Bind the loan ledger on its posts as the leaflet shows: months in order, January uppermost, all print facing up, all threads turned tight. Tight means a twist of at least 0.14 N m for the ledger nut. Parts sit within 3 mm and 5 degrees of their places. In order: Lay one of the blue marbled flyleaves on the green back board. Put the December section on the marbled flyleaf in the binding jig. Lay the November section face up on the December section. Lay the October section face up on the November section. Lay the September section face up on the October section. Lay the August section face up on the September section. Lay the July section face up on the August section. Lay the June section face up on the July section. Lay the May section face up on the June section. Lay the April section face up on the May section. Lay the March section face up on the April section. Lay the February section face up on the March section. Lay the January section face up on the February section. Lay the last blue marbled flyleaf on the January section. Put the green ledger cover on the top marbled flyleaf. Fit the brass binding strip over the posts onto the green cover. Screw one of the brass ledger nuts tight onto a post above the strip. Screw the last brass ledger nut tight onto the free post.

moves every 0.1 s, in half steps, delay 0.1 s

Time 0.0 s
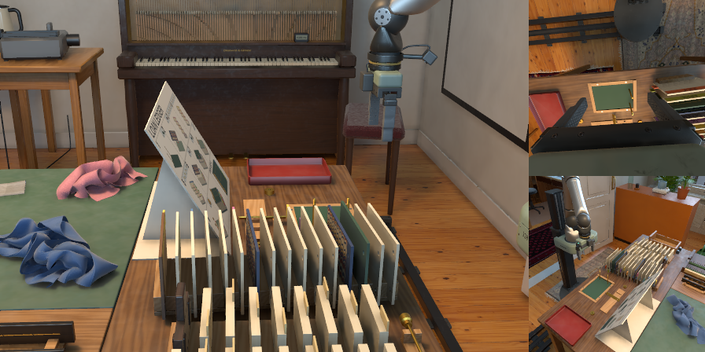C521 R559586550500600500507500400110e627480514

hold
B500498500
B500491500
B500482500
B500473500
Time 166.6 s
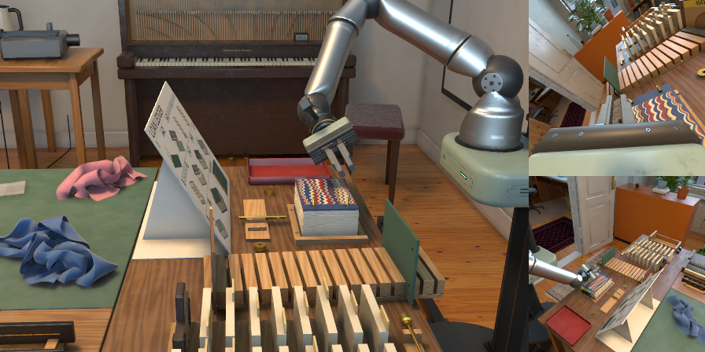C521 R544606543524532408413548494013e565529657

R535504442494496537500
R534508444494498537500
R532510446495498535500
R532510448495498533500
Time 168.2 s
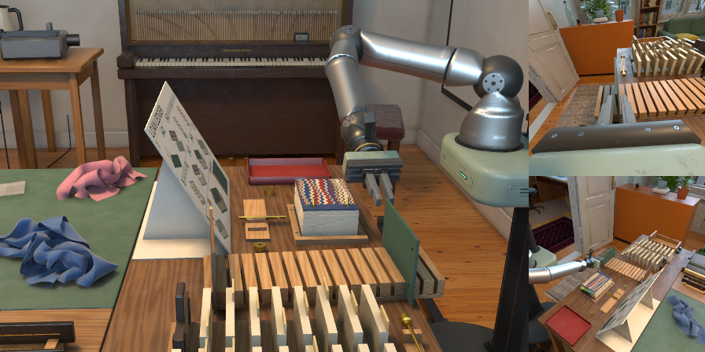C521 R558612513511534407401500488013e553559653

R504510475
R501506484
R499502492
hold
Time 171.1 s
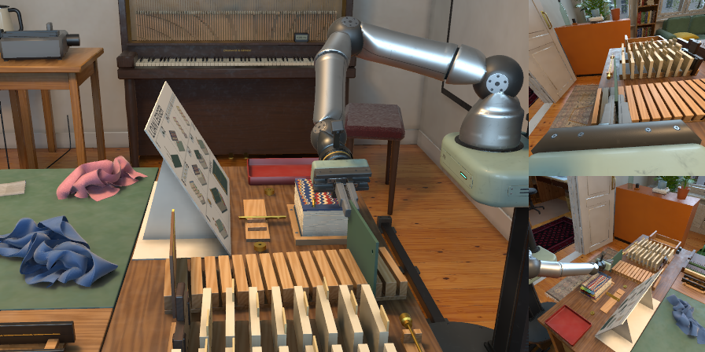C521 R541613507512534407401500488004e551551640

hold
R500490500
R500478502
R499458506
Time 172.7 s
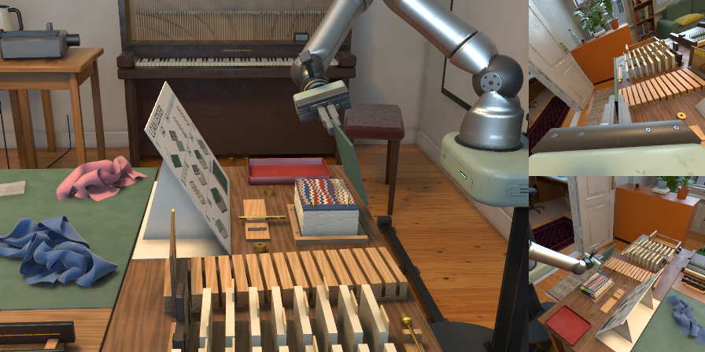C521 R535583544522531408407535490004e573516654

R482506566502500463500
R482506566502500463500
R483510561502502463500
R485518549505502465500e488524512
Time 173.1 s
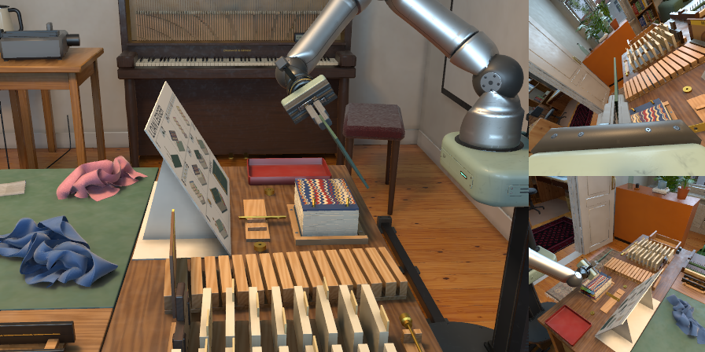C521 R531585558530526408421561492004e573518657

R487524534505500465500
R485530523502500463500
R488536514502502463500
R490538512502502463500
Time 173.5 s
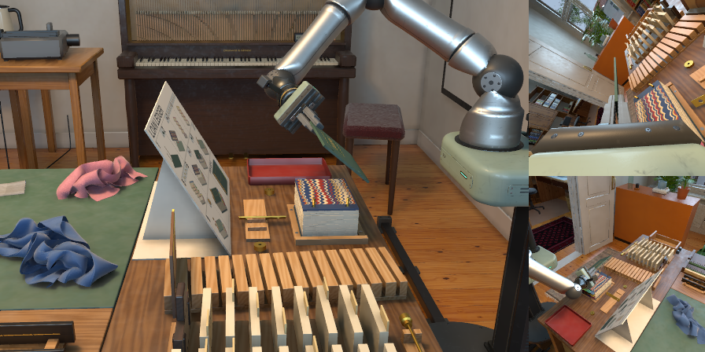C521 R528591564536519409441581494004e568525657

R488538512503500465500
R488538512503500465500
R488538512502502463500
R488538512502502463500
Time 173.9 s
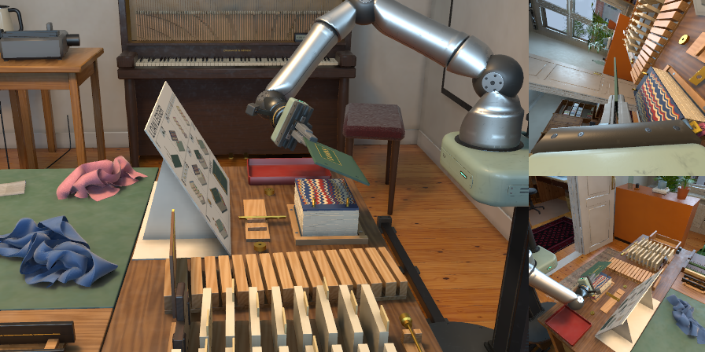C521 R525600567539511409466594496004e561535655

R488538512505502465500
R488538512505502465500
R490538512503500467500
R491536509500500474500e486548502
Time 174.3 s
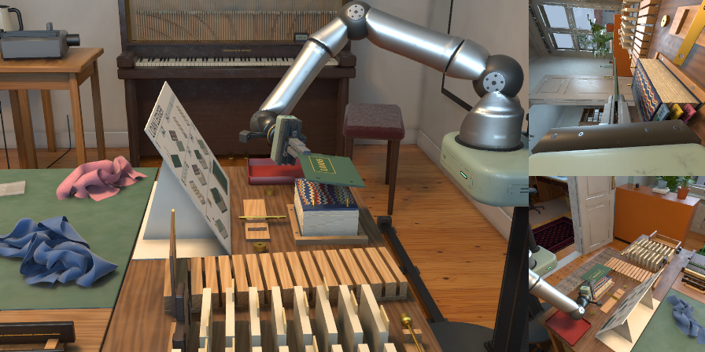C521 R522609570541503409492600500004e557545654

R495534505499502484500
R496524503501502492500
R498514500
R500508500
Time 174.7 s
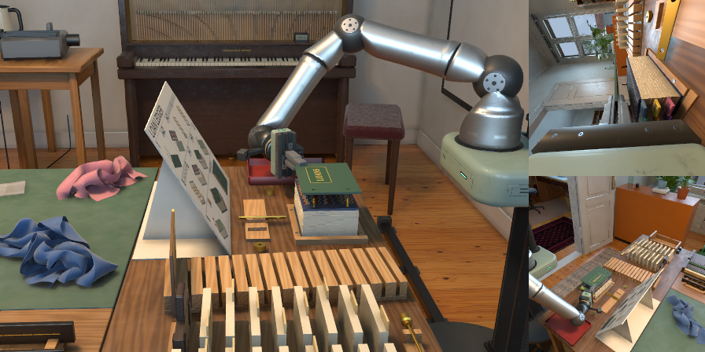C521 R521614571540500408500600500004e555551654

hold
hold
hold
R500500500498498500500
R502502500500498500500
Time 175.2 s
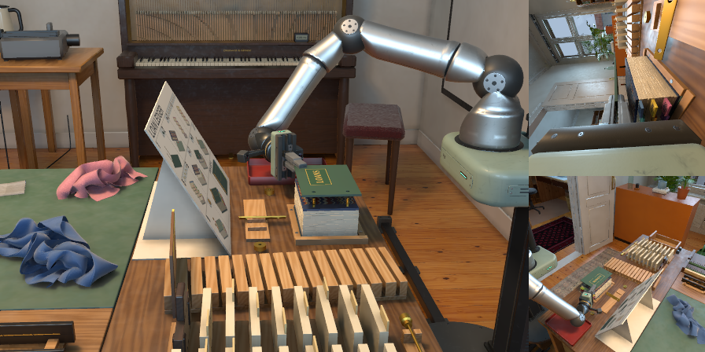C521 R521615571540500409500600500004e555551654

R502504500504500501500
R500506500508500501500
R500506500512500500500
R500506500514500502500
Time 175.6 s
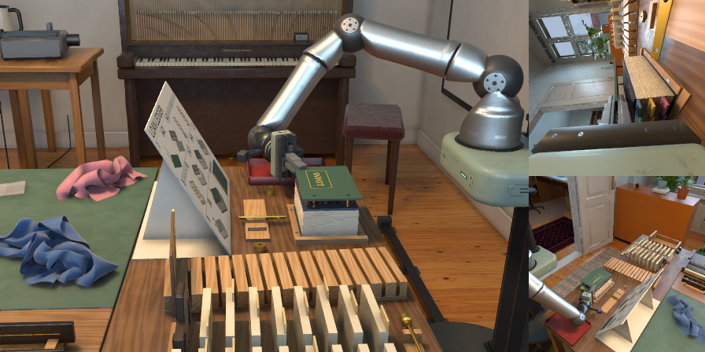C521 R522616571541504409500600505004e555550653

R504504499510500500500
R504502499506500499500
R498500500
R494500499
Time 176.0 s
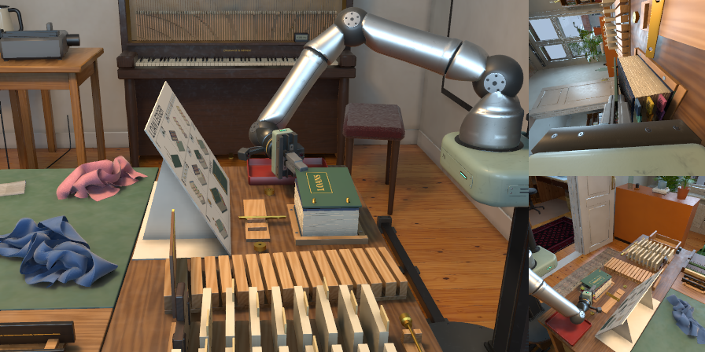C521 R522616571540511409499599512004e556546652

R496502499500498500500
R502500500
hold
hold
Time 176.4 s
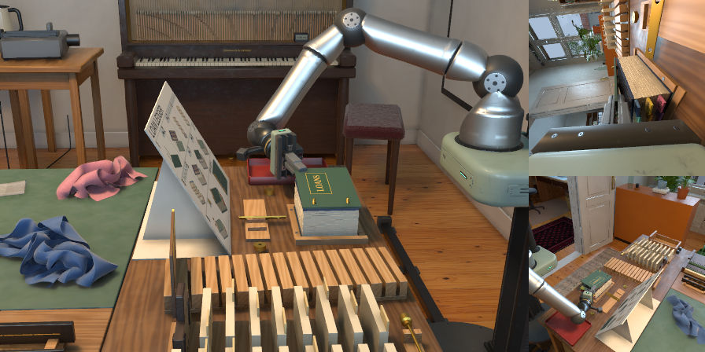C521 R522617571541511409499599512004e555546651

hold
R500500500500500500510
R500500500500500500509
hold
hold
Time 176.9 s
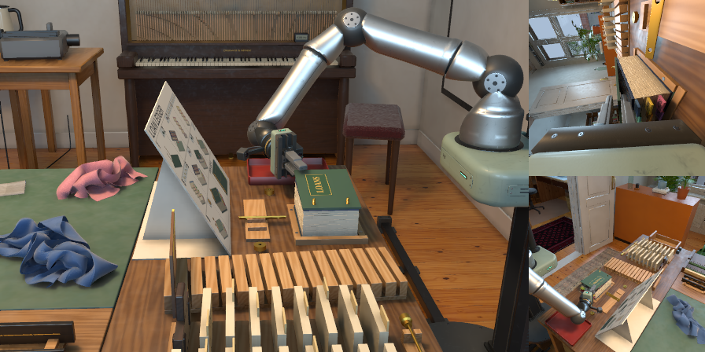C521 R522617571541511409499599512013e555546651

R501500504
R500500512
R498498525
R496498539
R495496543500500510500
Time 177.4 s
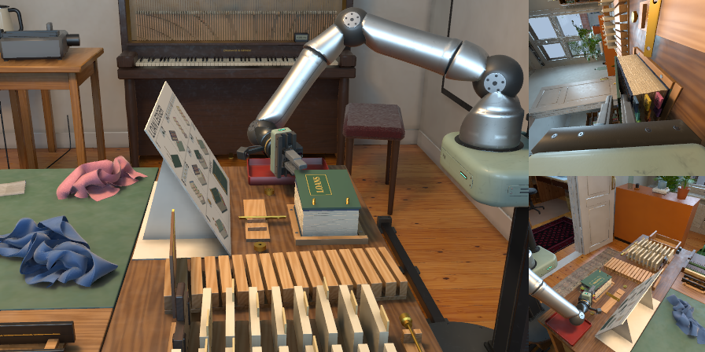C521 R521617574541511409499599512013e556546653

R493490535498498527500
R495482521495494547512e519472519
R495476507494490568500e523462519
R493476493494486578500e524456510
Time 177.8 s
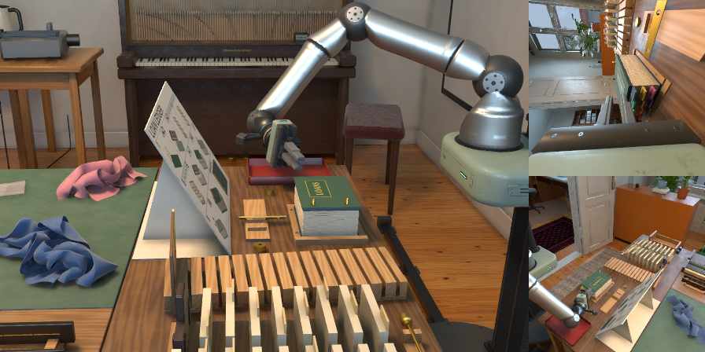C521 R520614581539520410471595509025e560539657

R487480482495482582500e518458501
R484486476497478582500e514466496
R482492475498474579500e511472494
R479500471498470579500
